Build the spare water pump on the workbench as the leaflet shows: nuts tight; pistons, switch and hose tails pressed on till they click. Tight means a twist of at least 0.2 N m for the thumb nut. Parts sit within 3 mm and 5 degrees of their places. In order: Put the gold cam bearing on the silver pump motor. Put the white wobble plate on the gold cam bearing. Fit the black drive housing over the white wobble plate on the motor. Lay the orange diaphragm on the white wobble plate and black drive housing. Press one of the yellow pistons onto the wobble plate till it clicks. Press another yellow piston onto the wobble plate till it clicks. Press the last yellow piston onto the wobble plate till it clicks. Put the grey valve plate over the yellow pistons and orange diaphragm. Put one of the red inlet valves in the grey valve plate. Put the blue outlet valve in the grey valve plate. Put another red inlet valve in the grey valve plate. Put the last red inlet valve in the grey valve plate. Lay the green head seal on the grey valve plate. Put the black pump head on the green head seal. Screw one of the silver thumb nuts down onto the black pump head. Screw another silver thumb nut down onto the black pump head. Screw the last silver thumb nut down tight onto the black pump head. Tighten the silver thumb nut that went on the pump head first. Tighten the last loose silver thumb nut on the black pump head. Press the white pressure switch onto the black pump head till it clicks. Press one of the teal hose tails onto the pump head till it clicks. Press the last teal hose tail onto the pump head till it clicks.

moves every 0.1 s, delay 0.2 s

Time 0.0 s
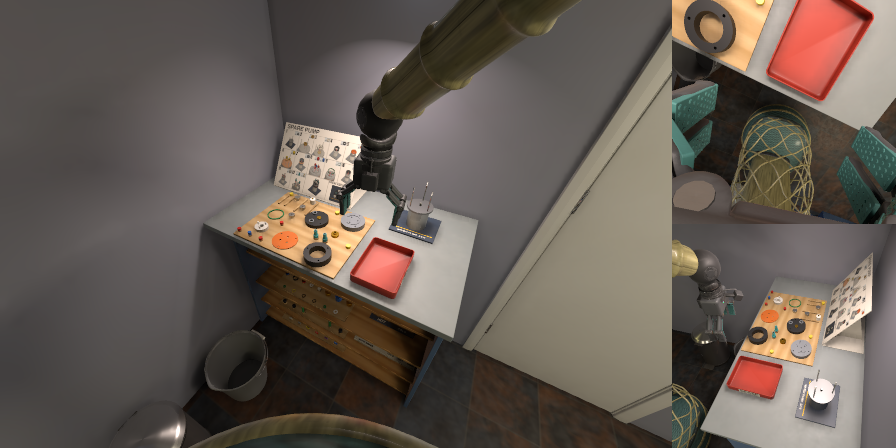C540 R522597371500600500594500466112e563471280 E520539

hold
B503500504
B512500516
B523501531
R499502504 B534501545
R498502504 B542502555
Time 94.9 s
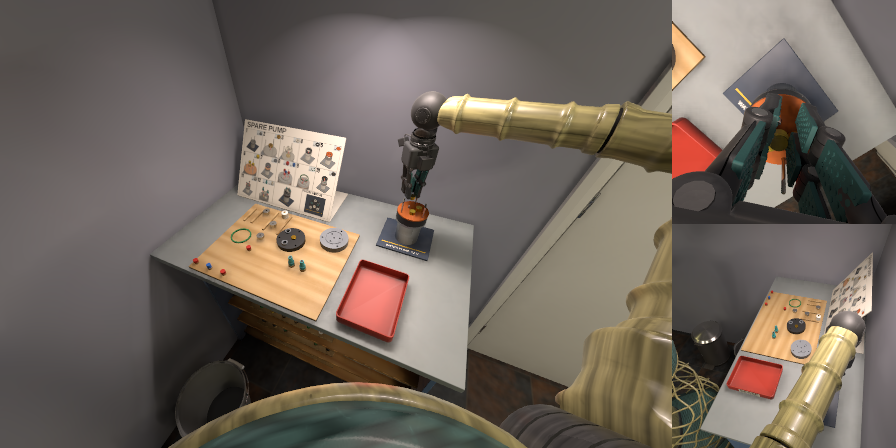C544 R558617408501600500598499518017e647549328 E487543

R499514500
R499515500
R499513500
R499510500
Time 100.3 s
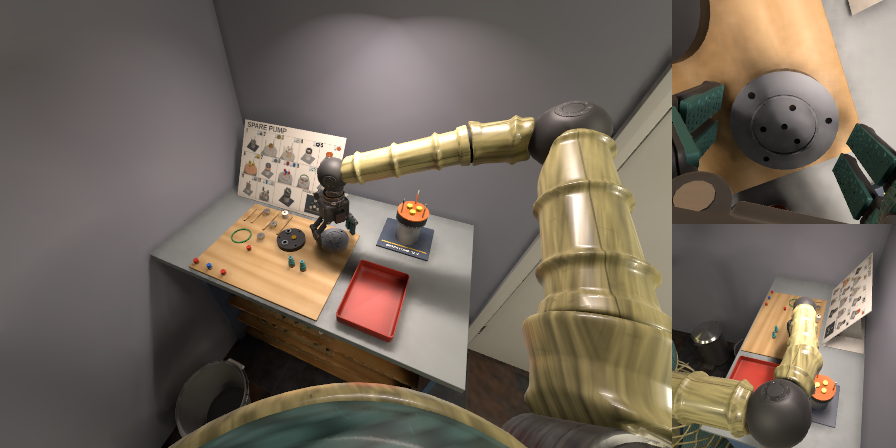C544 R499655394501600499591500542105e606554360 E487543

hold
hold
R500499500500500500481
hold
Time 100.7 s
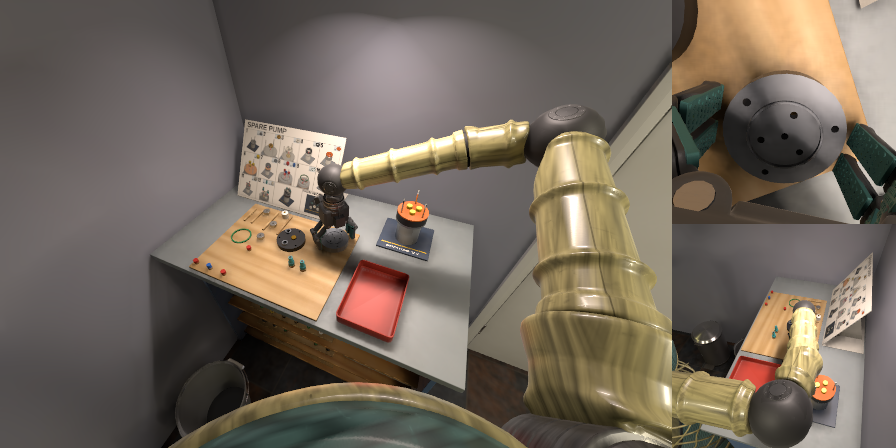C544 R499658394501600500591500542105e605555361 E487543

hold
hold
hold
hold
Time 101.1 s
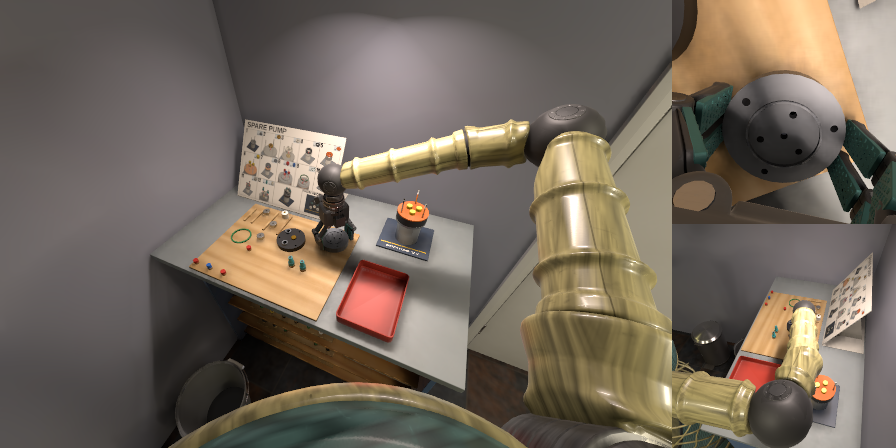C544 R499658394500600499591500542094e605555360 E487543

R499494500
R500486500
R501472500e505489495
R503459500e511483491
R513450501500498500500e518480486
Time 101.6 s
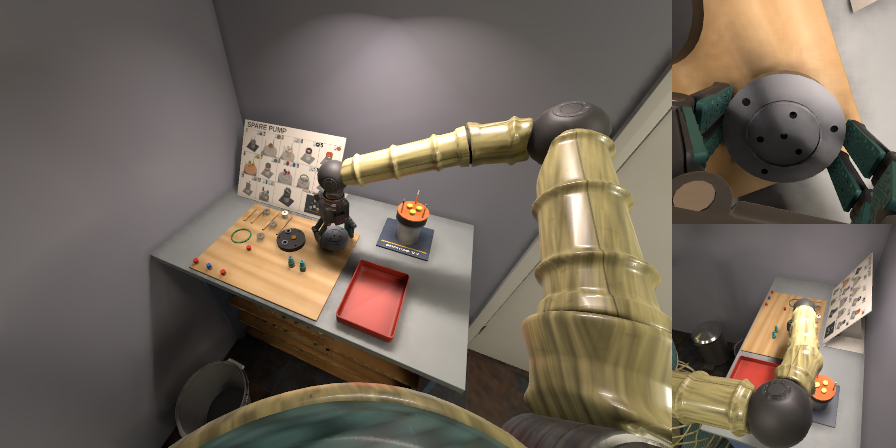C544 R499654394501600499591500542094e606554360 E487543

R524448501500497500500e527481481
R532448502499495500500e531484478
R537450503499494499500e532486476
R540454504499494499500e533489475
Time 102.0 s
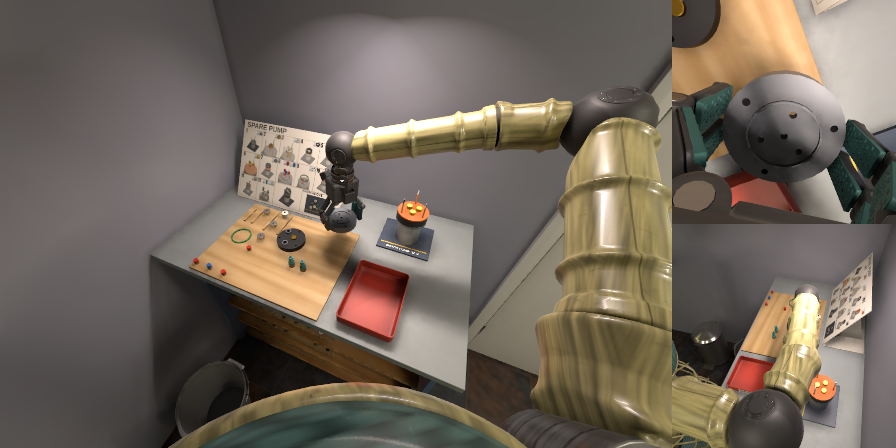C544 R507633395500600500590500544094e614546354 E487543

R541458503499493499500e532493475
R542468503499493499500e531498476
R543481504500493499500e530503477
R545492505500493499500e529508478
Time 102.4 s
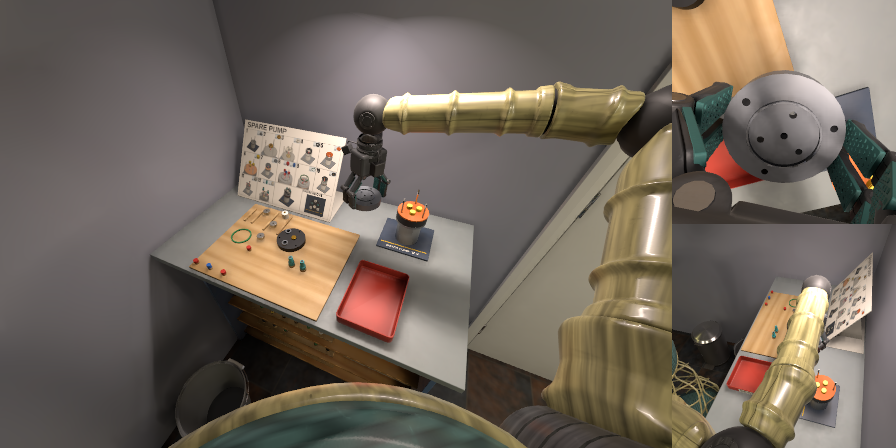C544 R524614396500600500585500553094e628542343 E487543

R546500504499494499500e529512478
R545503504499495499500e528513478
R543503504500496499500e525512479
R538502503500497499500e521510481
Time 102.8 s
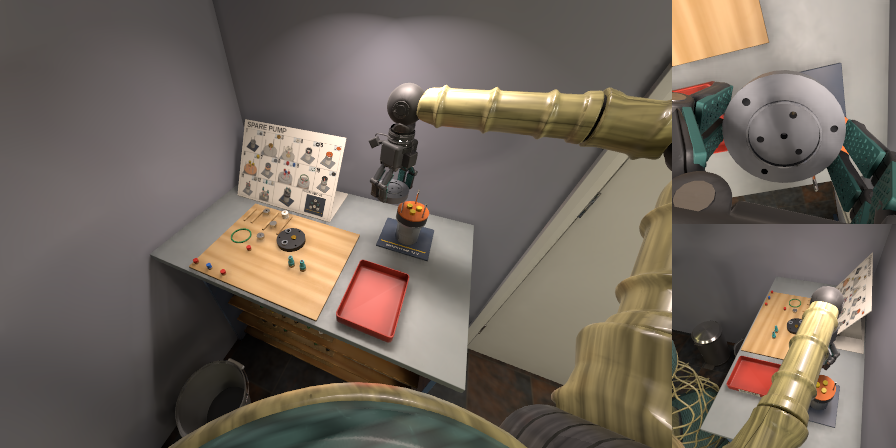C544 R543611398501600499579500561094e641545333 E487543

R532502502500498499500e517510484
R522501502500498499500
R513500501
R505499500
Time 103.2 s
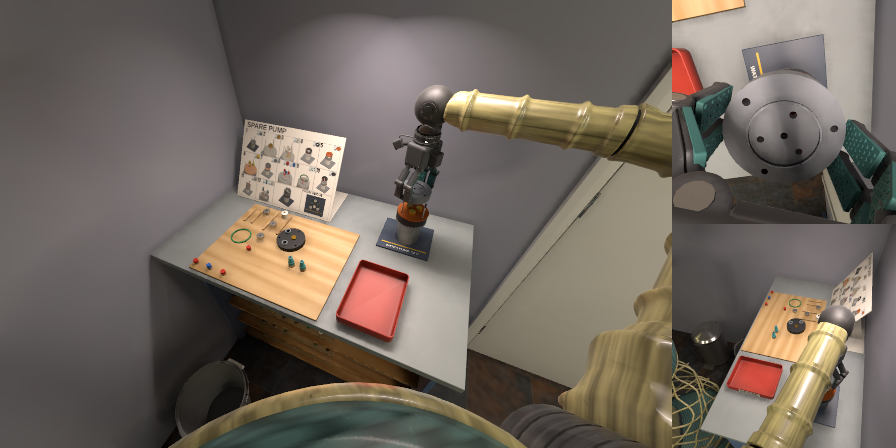C544 R559612400501600499576500565094e651550325 E487543

hold
R499499500
hold
hold
hold
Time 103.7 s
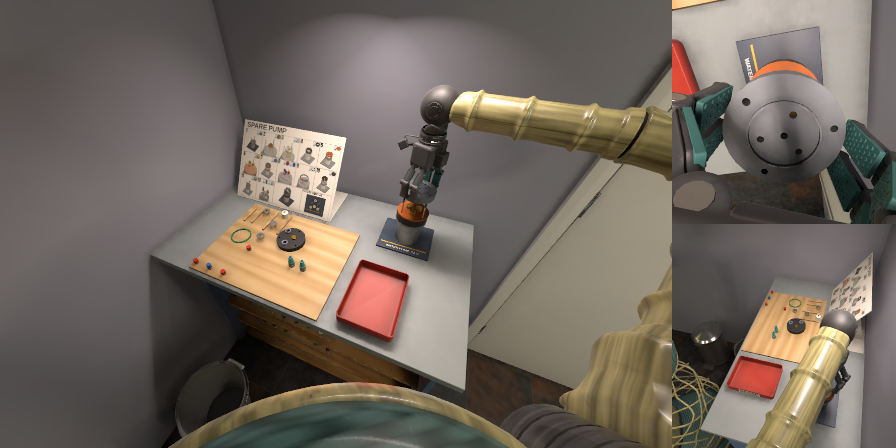C544 R561612400502600499576499565094e653551323 E487543

hold
R498499500
hold
R499499499
hold
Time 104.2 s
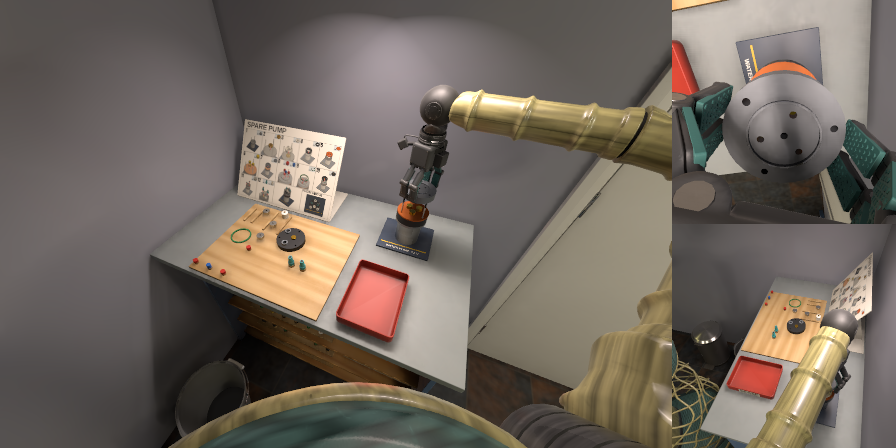C544 R561612400502600499576499565094e652551323 E487543

hold
R499503500
R499506500500500501500
R500507500
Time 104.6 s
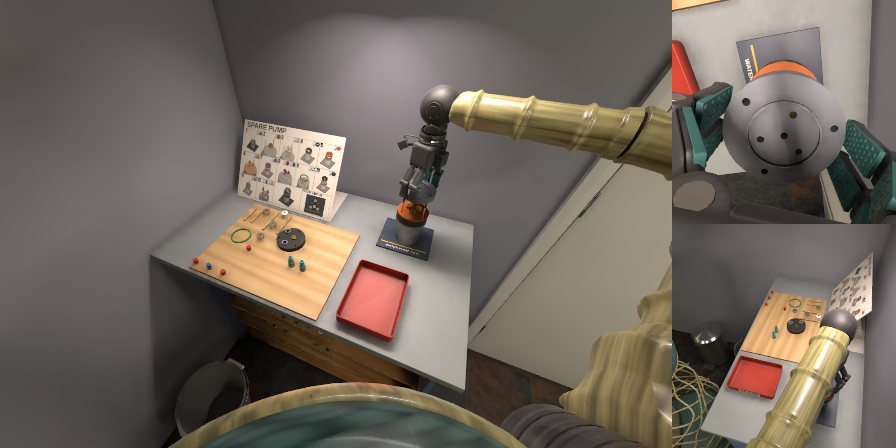C544 R561612400502600499576499565094e652551323 E487543

R500507500
R499508499
R500512499
R500516500
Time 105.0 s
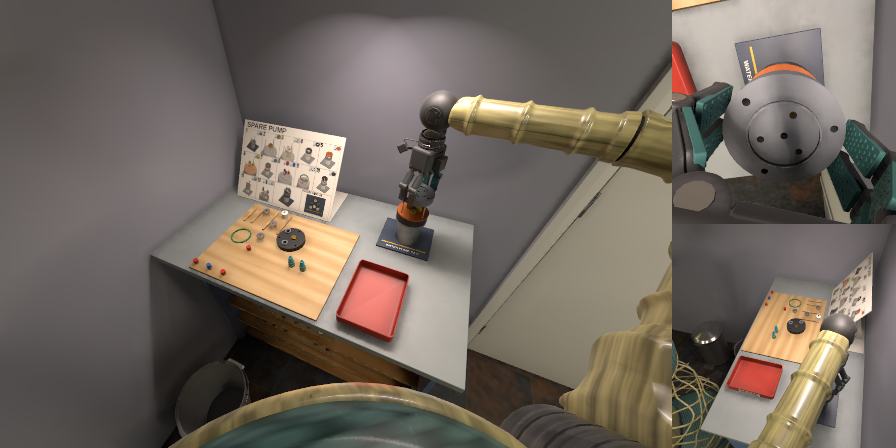C544 R561616400501600499576500565094e653552323 E487543

R500520500
R500520499
R500517499e500507502
R500512499e501507501
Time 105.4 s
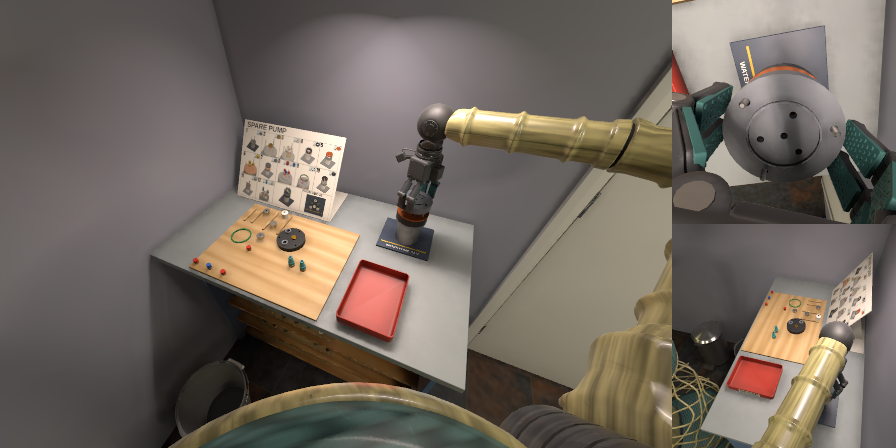C544 R561623400501600499576500565094e653553324 E487543

R500508500
hold
hold
R500501500500500500510
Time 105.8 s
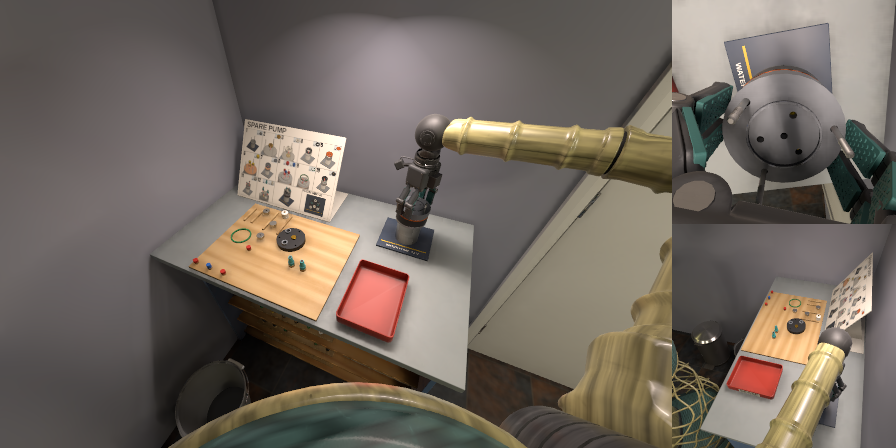C544 R561628400501600499576500565094e653555324 E487543

R500501500500500500507
hold
hold
R499498499
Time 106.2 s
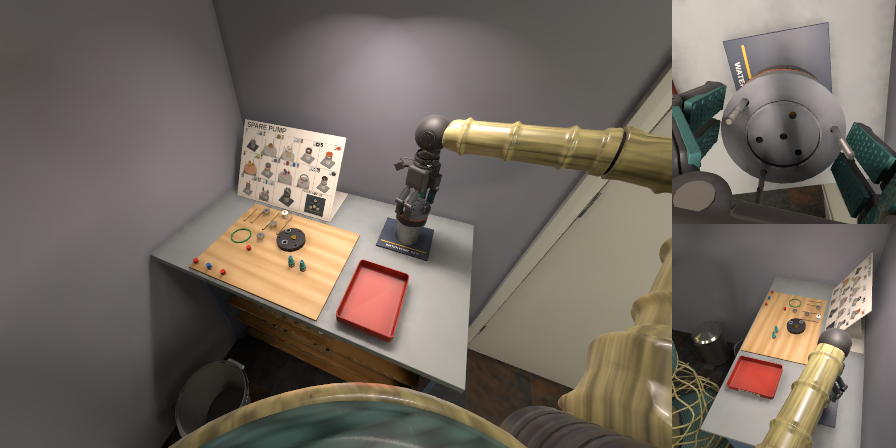C544 R561628400501600499576500565102e653555324 E487543

R499493499
R499485499
R499472500
R496463499
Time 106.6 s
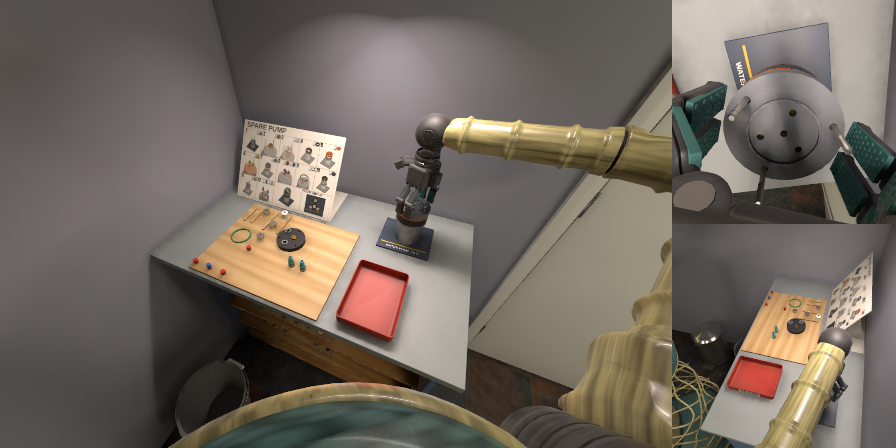C544 R561627400501600499576500565102e653555324 E487543

R481464497500498500500e490486507
R463471496500496499460e481484517
R448484495500495499460e471482526
R441495494500493500460e466483529
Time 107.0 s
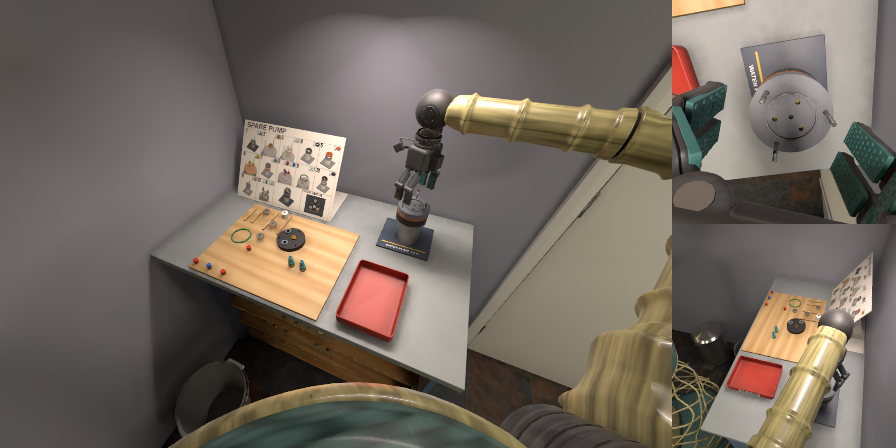C544 R556613400500600499575500567102e651550325 E487543

R439501493500491500460e463486530
R441504493500491500460e461489530
R443509494500491501475e462492528
R444513494500491501500e461495527
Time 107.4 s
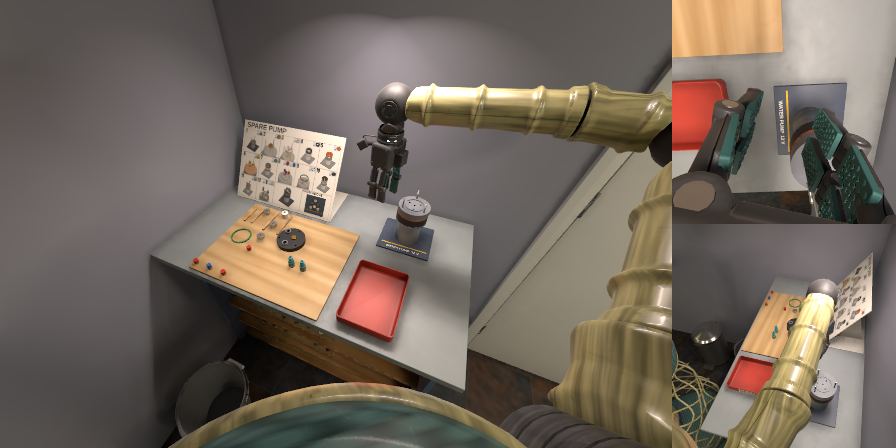C544 R531610397502600500567499575046e637543337 E487543

R446516494500490501500e460498526
R447517494500490501500e459500525
R447519494500490501500e457503525
R446519495500490501500e456504524
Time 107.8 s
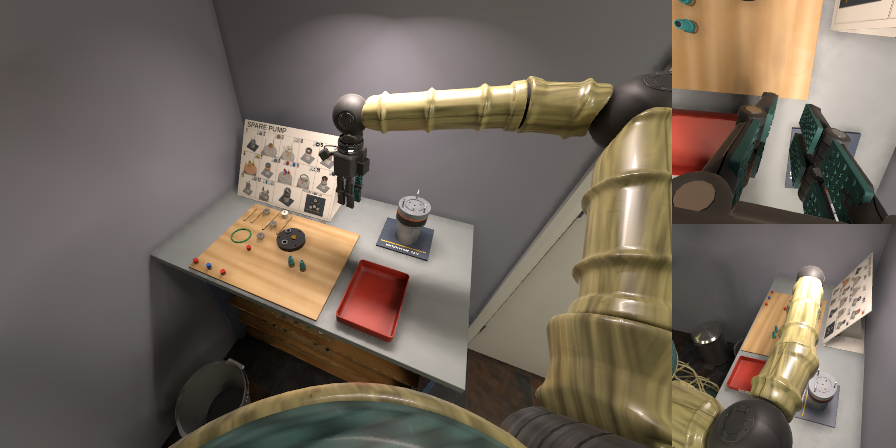C544 R508616394502600499555500583024e619540349 E487543

R446519494500489501500e455505522
R446519494501489501500e454506520
R447519494501490501500e453507518
R446519495500490501500e452509517
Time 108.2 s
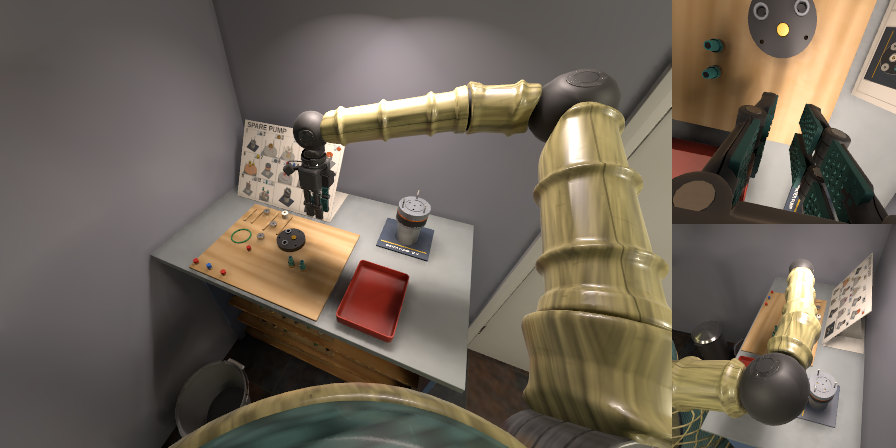C544 R485624391501600499542500591024e600541359 E487543

R446519495500490501500e451510515
R447519495501490501500e451512513
R447518495501491501500e450514511
R447519495500492501500e450515509
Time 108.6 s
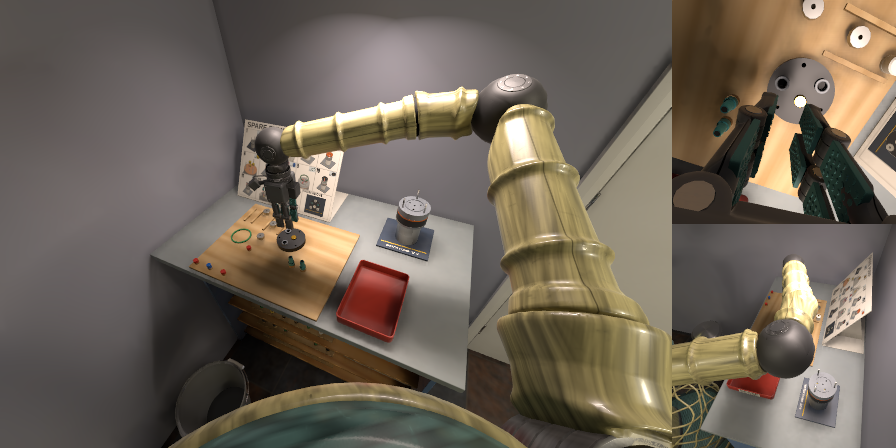C544 R462633389501600499528500596024e578545366 E487543

R450518495500493501500e452513506
R453517495501494501500e454513504
R461514496501495501500e462511502
R469511497e470510501
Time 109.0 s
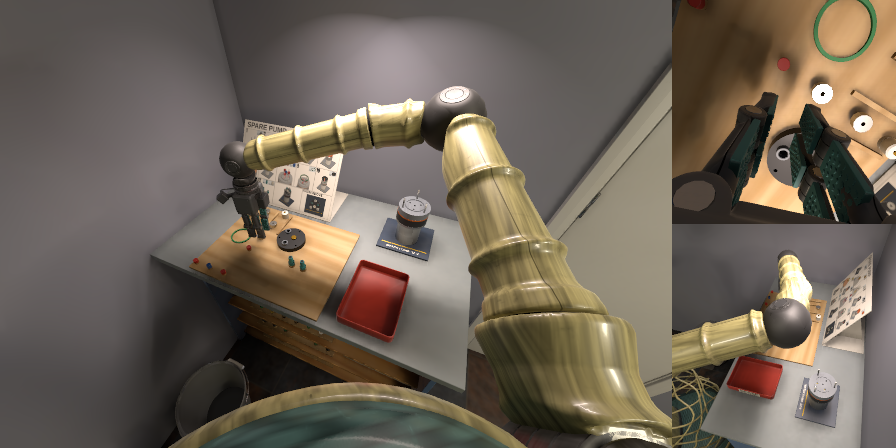C544 R439640386501600499516501599024e557551370 E487543

R480507499501498501500
R488504500
R495502500
hold
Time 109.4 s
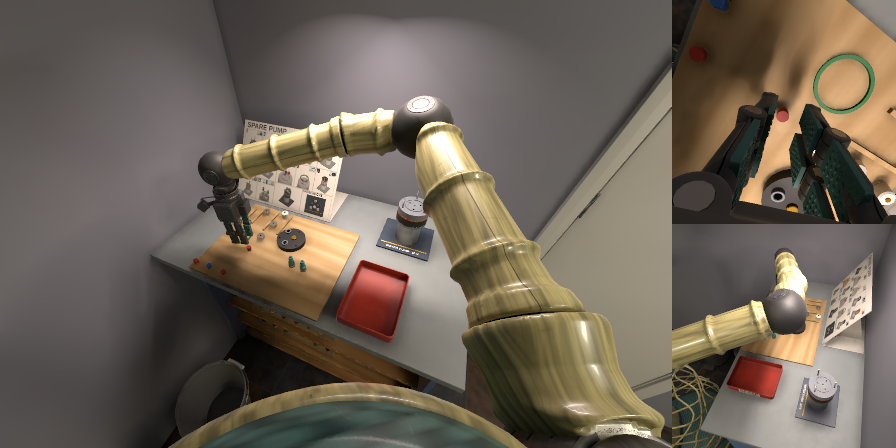C544 R428645385501600500512500599024e543555371 E487543

R500500500500500500500
hold
hold
R499505500500498500500
R499511500500496500500
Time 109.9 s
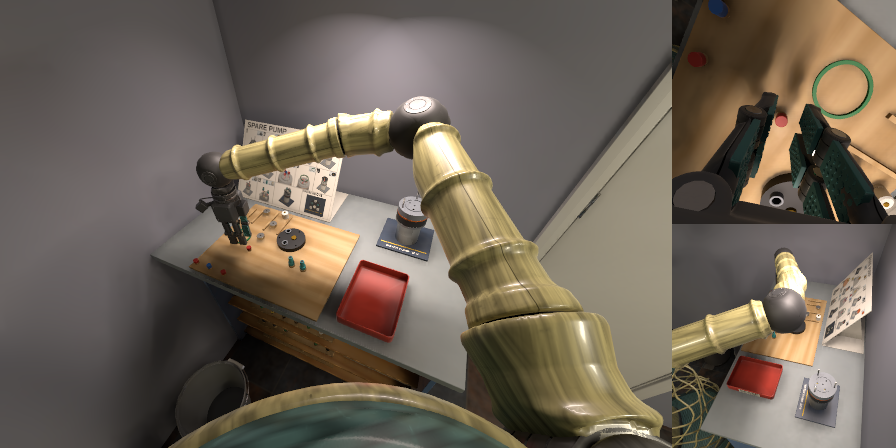C544 R427645385500600500512500599024e542555371 E487543

R499518500500495500500
R499521500500494500500e497514502
R499517499e498513502
R499511499
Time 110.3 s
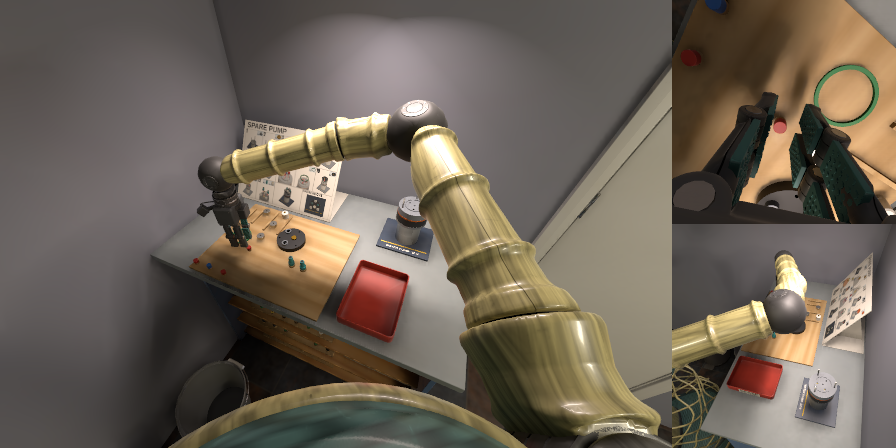C544 R426649385500600500507500600024e541557371 E487543

R500504500
hold
R500500500
R500500500500500500485
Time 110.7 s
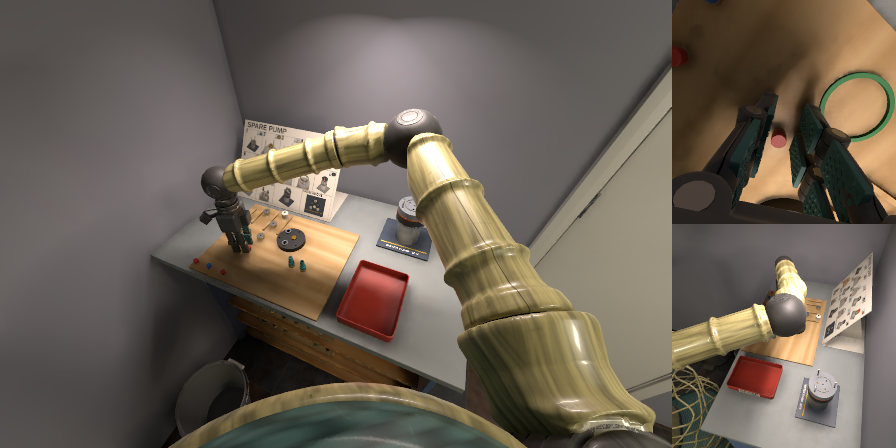C544 R426655385500600500504500600024e540561372 E487543

hold
hold
hold
hold
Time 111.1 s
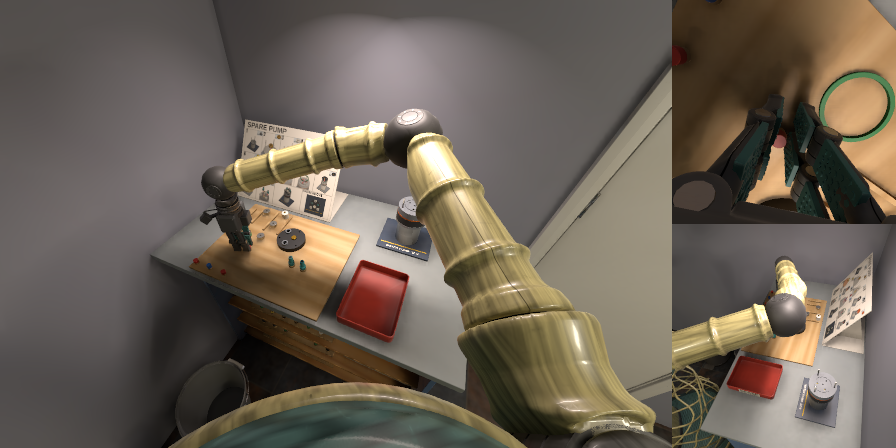C544 R426655385500600500504500600013e540561372 E487543

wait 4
R500500500
hold
hold
R500494500
R500487500
R501474500e505487498
R505465500e510484498
R521462502e524480498
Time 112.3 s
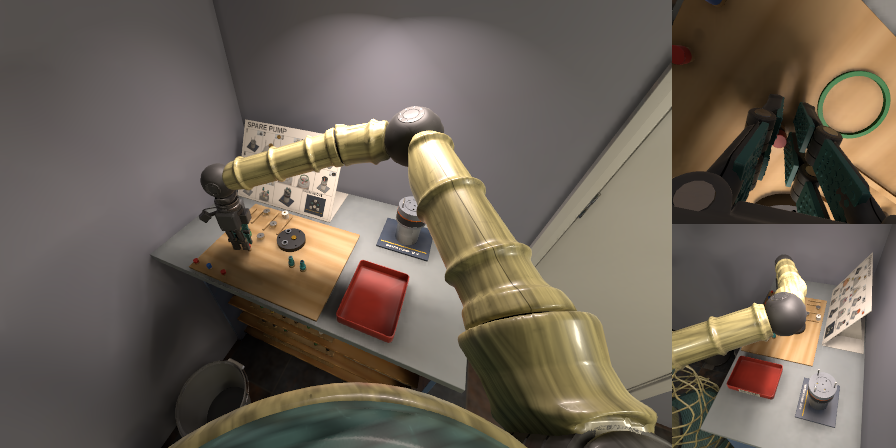C544 R426652385500600500504500600013e540559371 E487543

R537465504e538480498
R550473505e550484497
R555480506e554487495
R557484507e556489493
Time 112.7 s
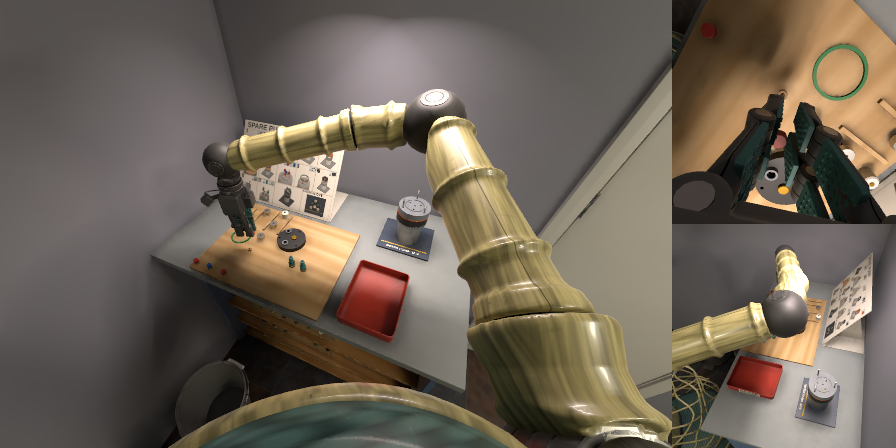C544 R435637386500600500504500600013e551551371 E487543

R557484506e554491491
R558483506499499499500e553493489
R557483506e554493486
R556484506e552495484
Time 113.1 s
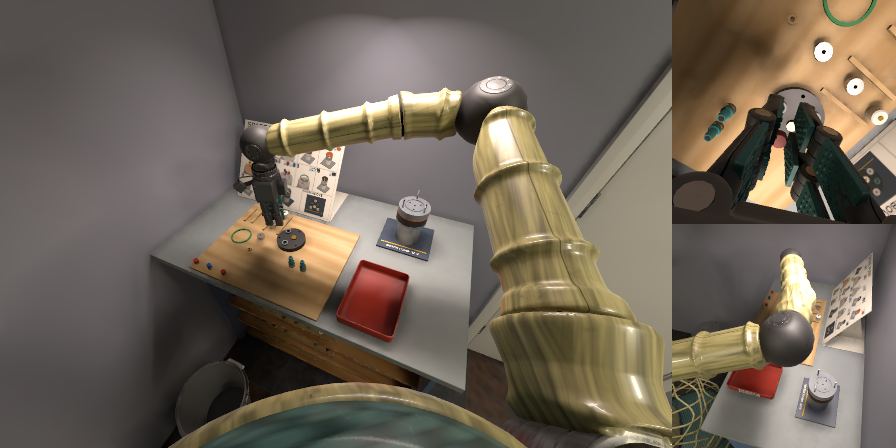C544 R458629389500600500504500600013e575546367 E487543

R557483506e552496482
R558483506e551498480
R557483507e550498478
R557484506e548500476
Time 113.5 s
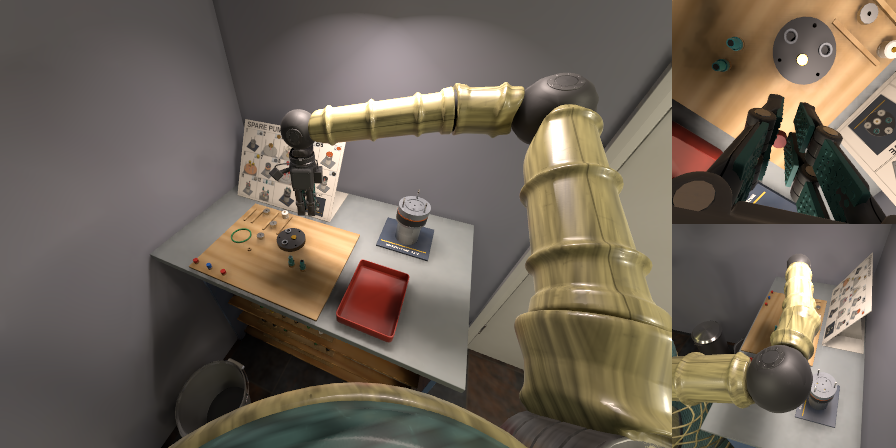C544 R483622392500600500503500600013e598543361 E487543

R557483506e546501475
R557483506e544503474
R557483507e543505473
R558486507e541506472
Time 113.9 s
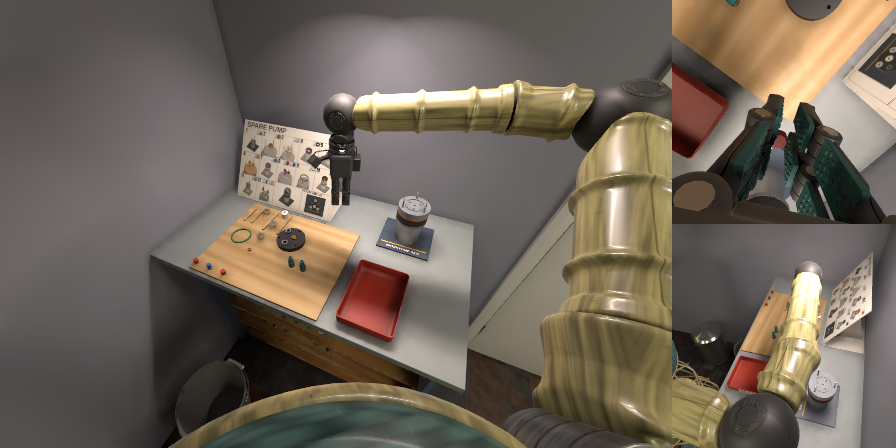C544 R507614394500600500503500600013e619543350 E487543

R558489506e539507471
R558493506e537510471
R558496507e535513471
R555500506e531514473
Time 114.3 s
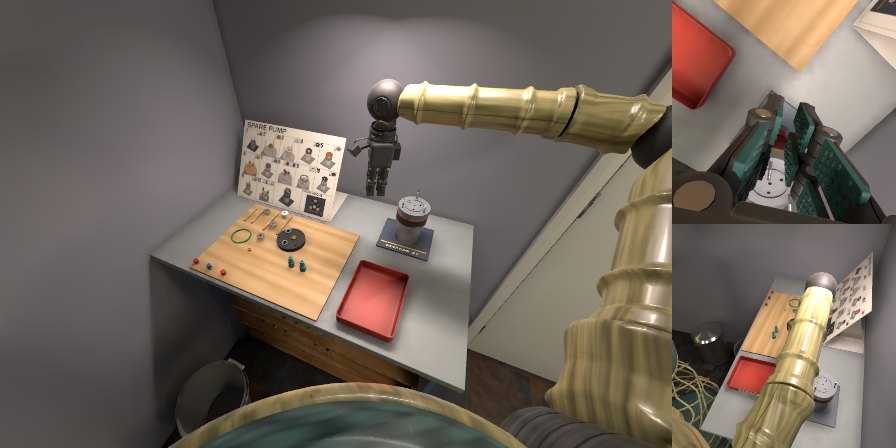C544 R532608397500600500503500600013e636546338 E487543

R548503505
R537508504500499500500
R525512503
R513513502500500499500
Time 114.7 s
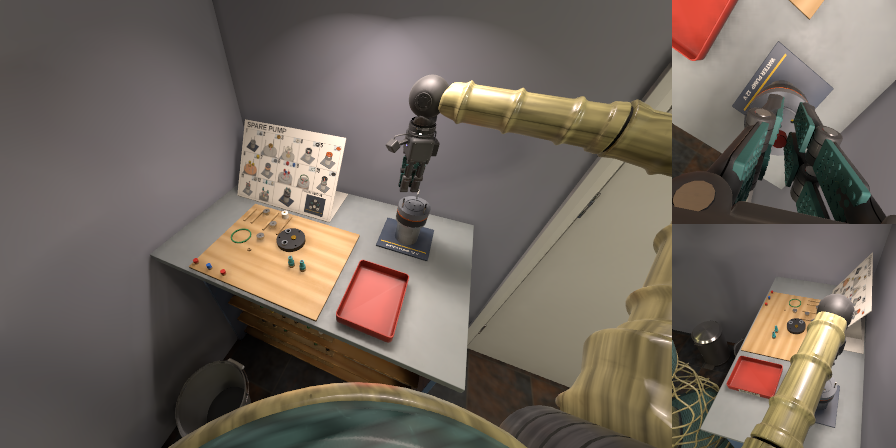C544 R555607400500600500503500600013e650552326 E487543

R504510501
R499505500
hold
hold
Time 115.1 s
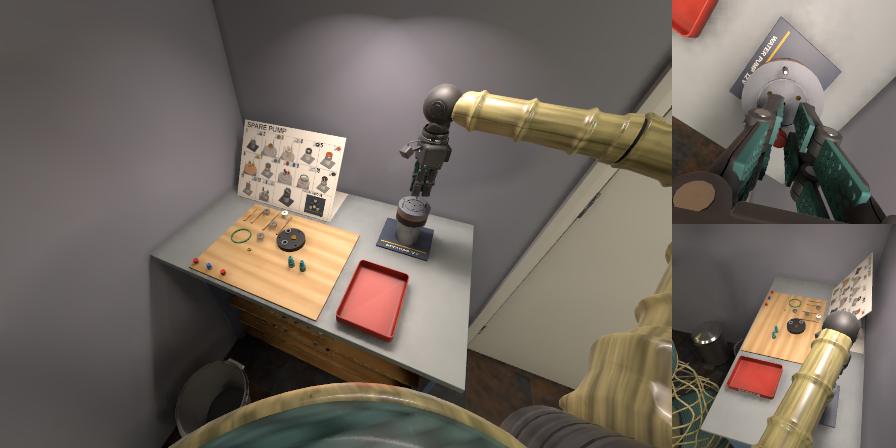C544 R562612401500600500502500600013e654555323 E487543

hold
R500504500
R499509500
R499513499
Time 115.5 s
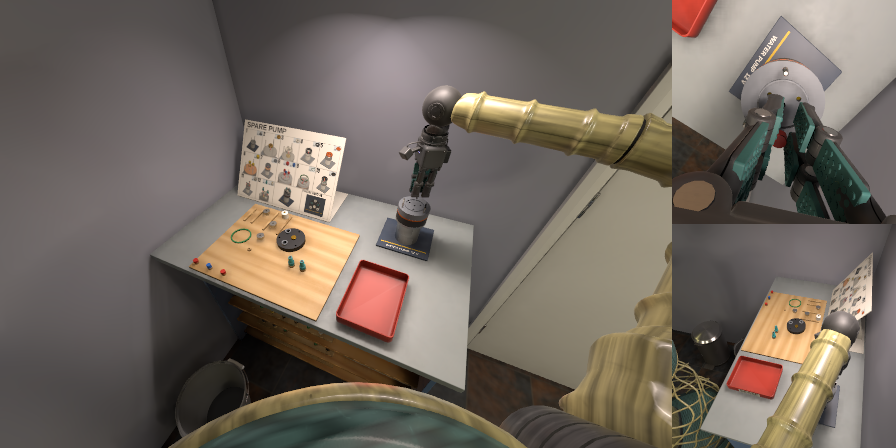C544 R562613401500600500502500600013e654555323 E487543

R499515500
R500513500
R500509499e502508500
R499507499e502507500
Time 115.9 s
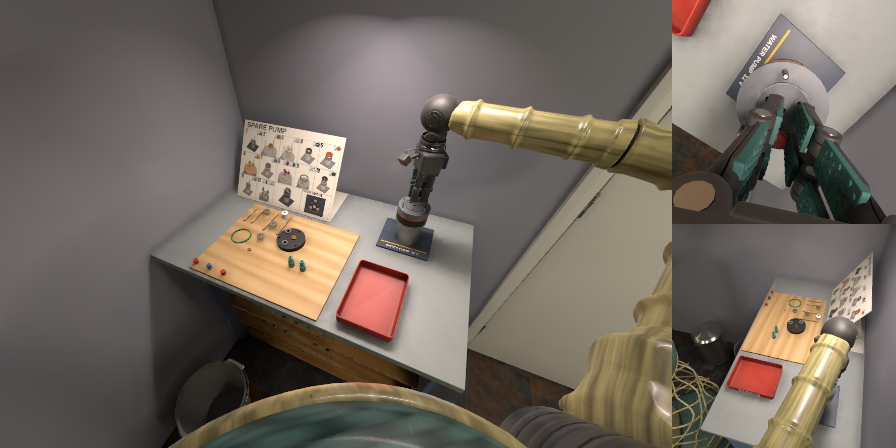C544 R562618401500600500502500600013e654556323 E487543

R499506500
hold
hold
hold
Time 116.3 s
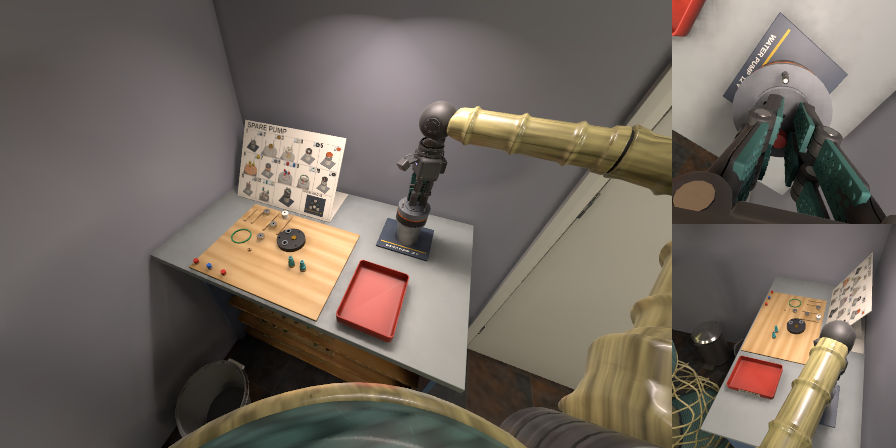C544 R562621401500600500502500600013e654558324 E487543

hold
hold
hold
hold
R500499500500500500510
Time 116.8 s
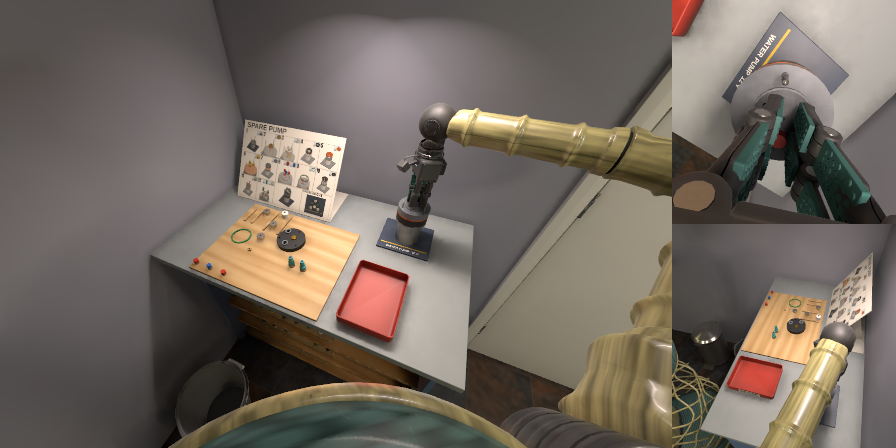C544 R562622401500600499502501600013e654558324 E487543

R500500500500500500506
hold
R499499499
hold
R499495499
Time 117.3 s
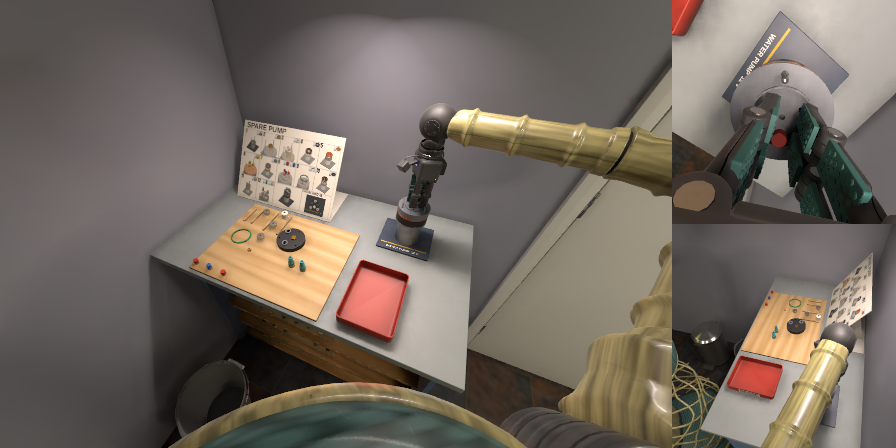C544 R562622401500600499502501600019e654558324 E487543

R499489500
R495479499
R489470497500499499503
R471474493e487487512
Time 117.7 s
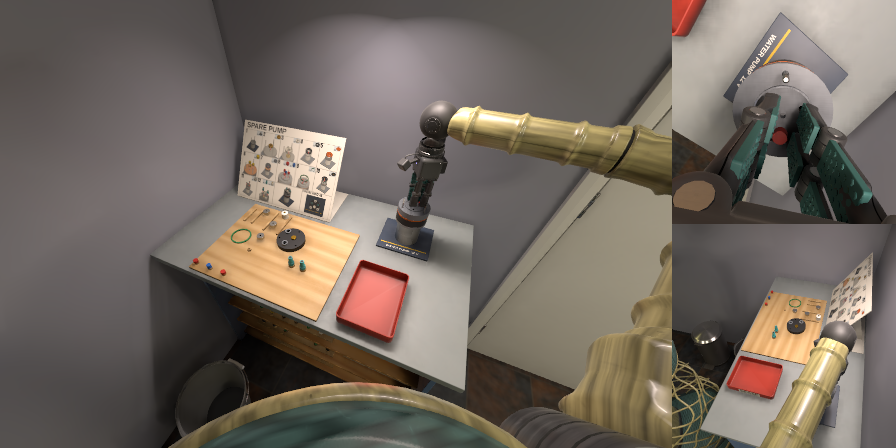C544 R562620401500600500502500600019e654557324 E487543

R453487489500498500500e478487521
R442498488500496500500e471486527
R441502487500495500500e468487528
R443505487500496500500e467490528
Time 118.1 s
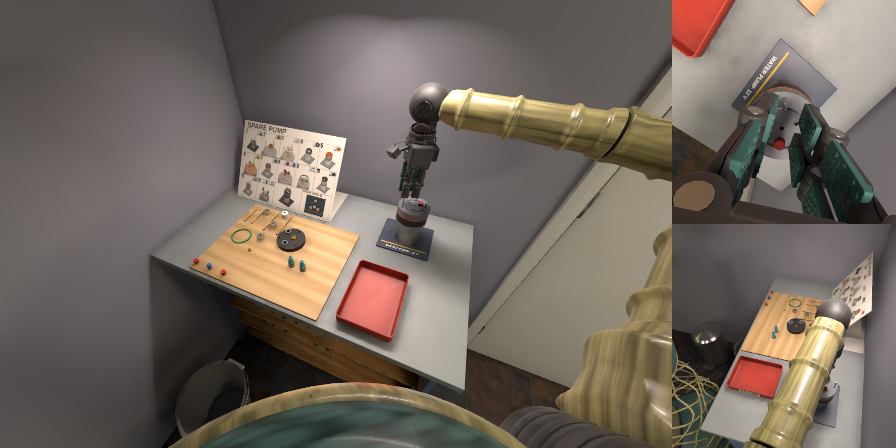C544 R550610398500600500501500600022e648552329 E487543

R445508487500496500500e467492527
R445511488500496501500e464493527
R447514489500495501500e465495525
R447515488500495501500e460497526
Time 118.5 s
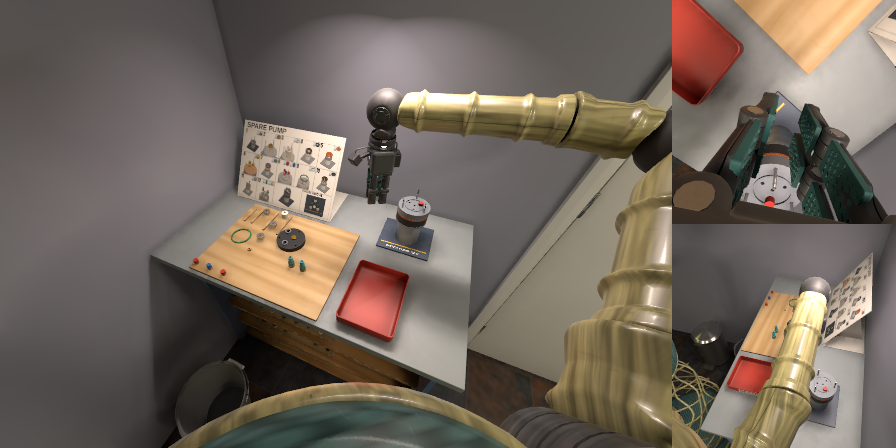C544 R526612393501600500494500600022e634547341 E487543

R447514488500495501500e459498525
R447513488500495501500e457500524
R447513488500494500500e456501523
R446514488500494501500e454500521
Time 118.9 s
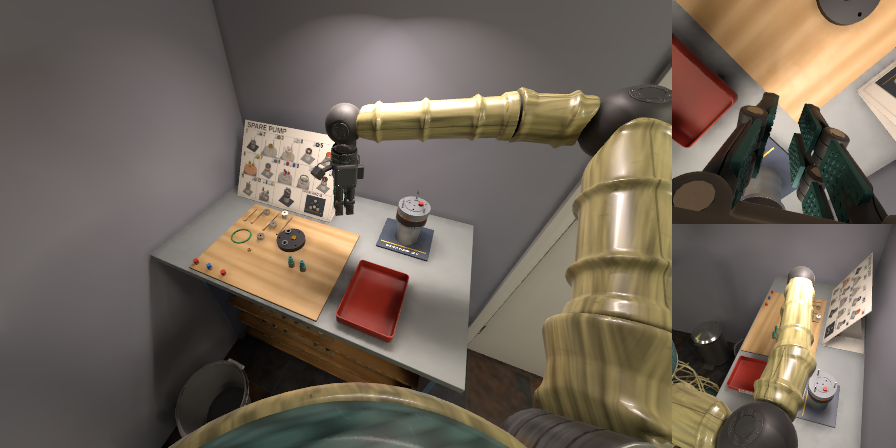C544 R503619388501600500487500599022e617545352 E487543

R447515489500494501500e454501519
R448514489500495501500e452503518
R447514488500495501500e451504516
R448514488501495500500e451505514
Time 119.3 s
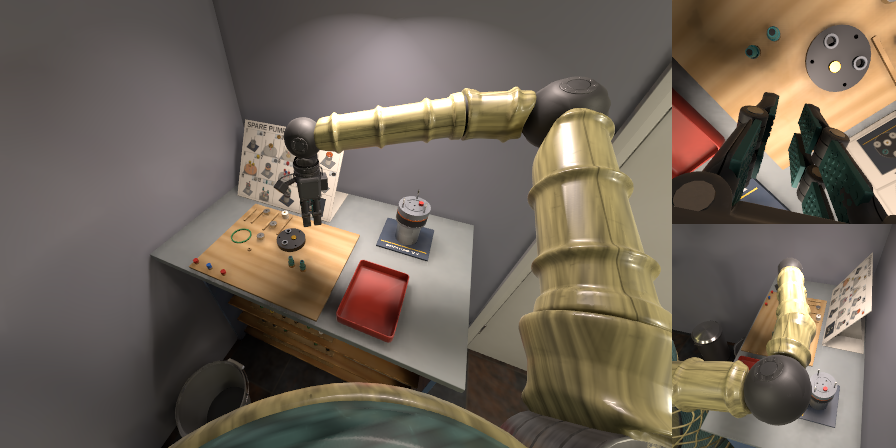C544 R480624383501600499478501598022e596545361 E487543

R447514488501494500500e450506512
R447513489500494501500e449508510
R447513489500495501500e449509508
R448513489501495501500e449509506
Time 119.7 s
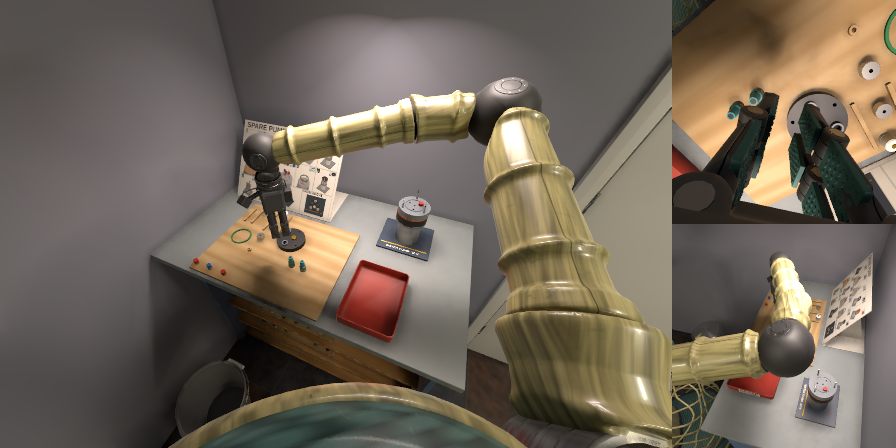C544 R458631377501600500470501596022e574547368 E487543

R447514488501495501500e449511504
R447514488500496501500e448511501
R447515488500496500500e449512499
R450513489500496501500e450511497
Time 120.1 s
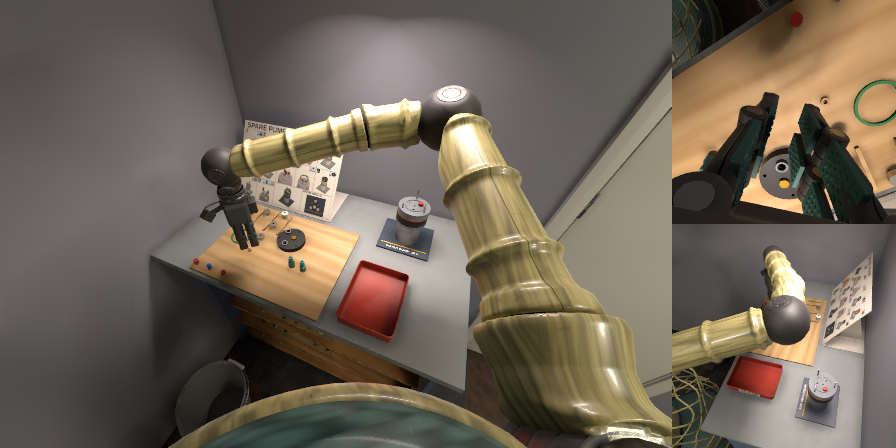C544 R435637372501600500463500593022e552551371 E487543

R453512490501497501500e454510495
R460511491501498501500e460509494
R468508493e469510495
R479505496500499501500
